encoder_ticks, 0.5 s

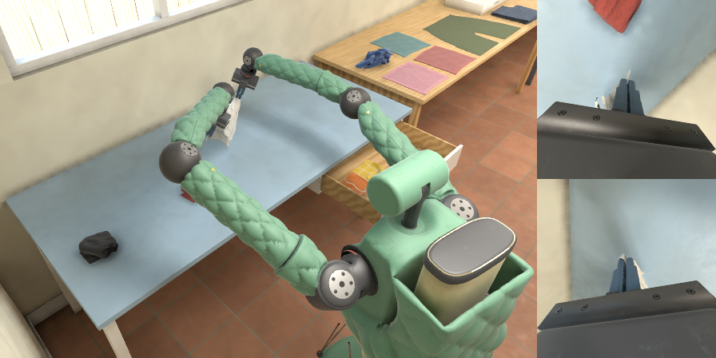R joints 109 5 -119 33 -51 71 63, 1127 -31 1011, 28 24 -93, -60 -72 -36, 2. L joints 126 30 -124 86 101 -77 -3, 927 213 1013, 28 22 -93, 72 59 36, 2. Torso joints 462. Base. Camera -439 757 2031, 64 -39 -66, -52 -85 -1
3294,2101,693,2421,1470,2861,2769,2,3487,2385,633,3022,3193,1166,2016,2,462,0,0,2048

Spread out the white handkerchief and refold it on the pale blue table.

3328,2184,651,2606,1470,2751,2824,6,3465,2397,654,3091,3137,1168,2092,0,462,0,0,2048
